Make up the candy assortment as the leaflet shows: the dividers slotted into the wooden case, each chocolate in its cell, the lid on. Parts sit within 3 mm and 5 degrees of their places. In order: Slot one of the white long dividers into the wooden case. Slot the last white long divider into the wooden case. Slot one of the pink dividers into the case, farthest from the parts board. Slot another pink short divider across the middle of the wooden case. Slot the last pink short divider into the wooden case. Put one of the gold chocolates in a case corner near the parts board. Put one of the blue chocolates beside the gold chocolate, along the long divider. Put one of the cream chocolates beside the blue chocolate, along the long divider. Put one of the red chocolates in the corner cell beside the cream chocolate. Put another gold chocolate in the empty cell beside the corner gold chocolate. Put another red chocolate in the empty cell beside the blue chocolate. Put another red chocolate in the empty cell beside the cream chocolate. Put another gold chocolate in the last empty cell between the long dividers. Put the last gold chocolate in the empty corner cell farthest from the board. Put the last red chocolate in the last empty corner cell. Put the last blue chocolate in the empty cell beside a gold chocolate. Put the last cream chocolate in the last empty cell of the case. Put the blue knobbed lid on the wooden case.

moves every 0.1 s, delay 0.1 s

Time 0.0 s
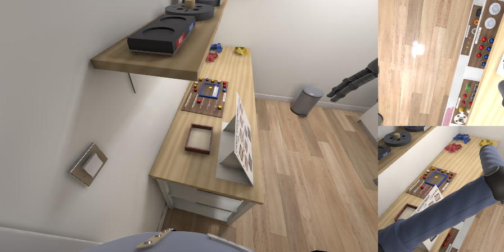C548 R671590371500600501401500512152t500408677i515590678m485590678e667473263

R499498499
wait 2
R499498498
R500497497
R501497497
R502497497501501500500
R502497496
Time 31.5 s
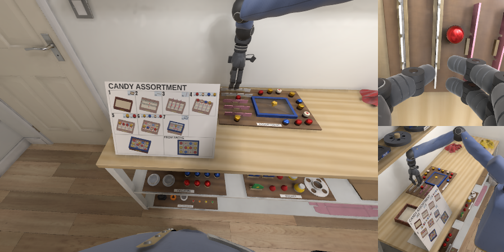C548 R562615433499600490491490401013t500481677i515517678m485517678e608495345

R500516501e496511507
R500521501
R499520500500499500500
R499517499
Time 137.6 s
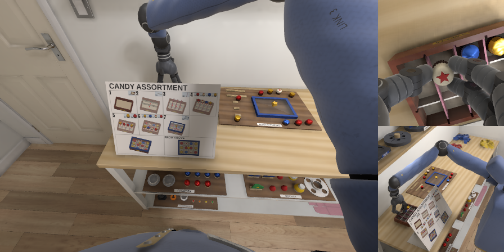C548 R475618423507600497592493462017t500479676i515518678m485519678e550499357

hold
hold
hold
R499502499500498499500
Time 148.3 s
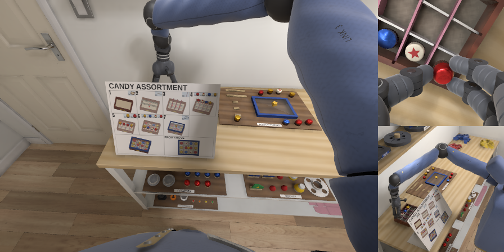C548 R466618423492600497408492463017t500480676i515519678m485519678e559509361

hold
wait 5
R500501499
R500503498
R499504499
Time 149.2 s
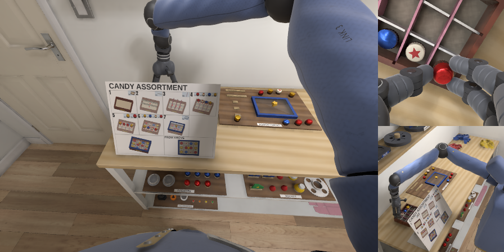C548 R467619423492600497408492463017t500480676i515519678m485519678e559509361

R499503499501500500500
R499502499
R499501499
R499500499
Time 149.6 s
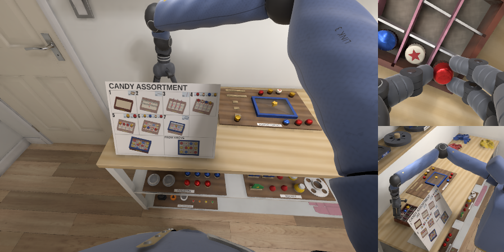C548 R467621423492600498408492463017t500480676i515519678m485519678e560510362

hold
hold
Rt500504499i500497499m500496499
Rt500501500i500499500m500499500
Rt500499500i500502500m500502500
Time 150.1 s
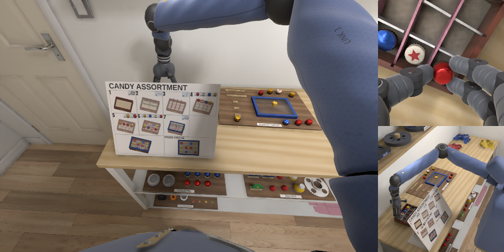C548 R467621423492600498408492463017t500479676i515520678m485519678e560511362

Rt500498500i500503500m500503500
hold
hold
Rm500502500
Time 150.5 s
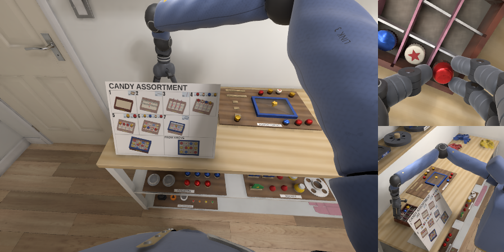C548 R467621423492600498408492463022t500477677i515522678m485521678e560511362

Rm500501500
Rt500499500
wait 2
R494498493499500502500t500495500i500504500m500504500
R488497488498500505500
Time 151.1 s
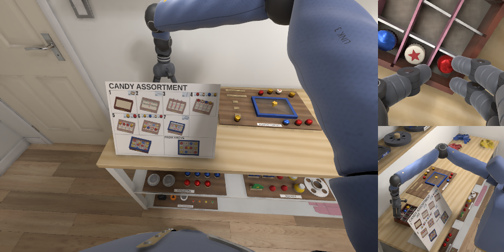C548 R467621423492600498408492463024t500476677i515523678m485523678e560511362

R486497486498500506500
R487496486498500506500t500499500i500502500
R486496486497500506500
R486497487497499505500
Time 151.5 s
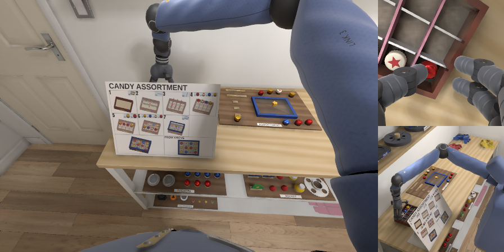C548 R461620418484599495409484463032t500471677i515526678m485526678e565513362

R491502492
R497504497500500501500
R500503501
R501501503
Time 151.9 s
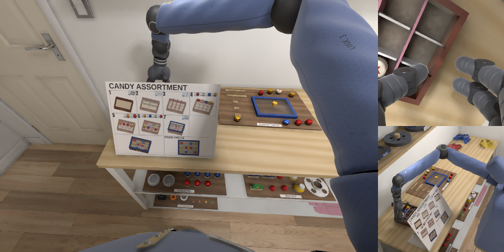C548 R458621414480598493410479463033t500471677i515527678m485527678e566516363

R501500503
R500499502
hold
R499498500
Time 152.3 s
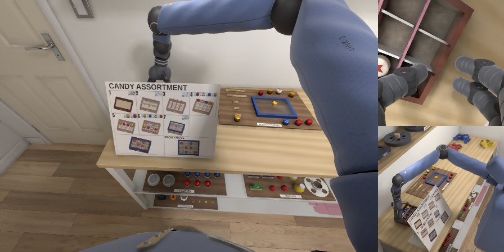C548 R458621416480598493410478463033t500472677i515527678m485527678e566516363

R499494498e499496499
R500489497
R507489500
R513494504
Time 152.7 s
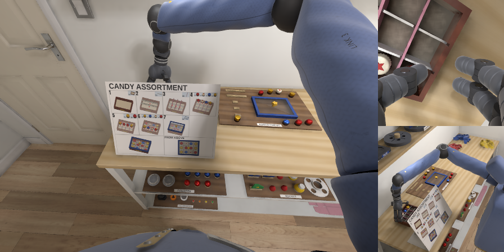C548 R458619415480598493410479463033t500472677i515527678m485527678e566514362

R509498504
R502499501
hold
R499499499500500500500
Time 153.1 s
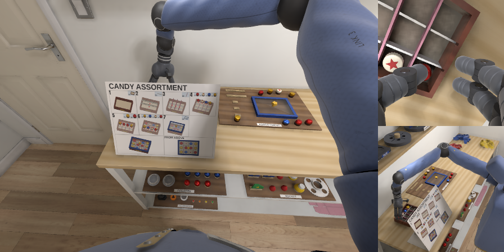C548 R462618417480598493410478463033t500472677i515527678m485527678e569514362

R500498499
R506494498500501500500
R514491496500503499500
R527492495500505499500
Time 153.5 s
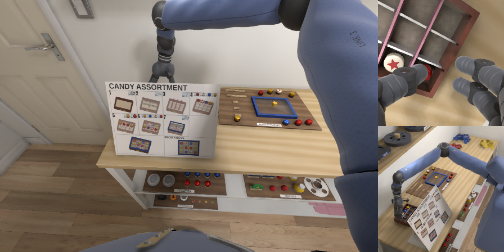C548 R463617417479598493410478463033t500472677i515527678m485527678e571513362

R538496492501506498500e535496494
R550498490501507498500e544496491
R556498487500508498500e551498488
R559499485500508498500e552500486
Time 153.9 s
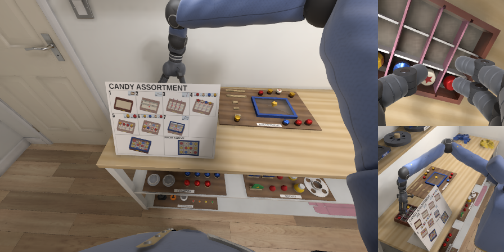C548 R480615414481598496406481471033t500472677i515527678m485527678e586511359

R558499484500508497500e549499484
R557499482500508497500e547499482
R556498481499508497500e547500480
R557498480499508497500e548500477
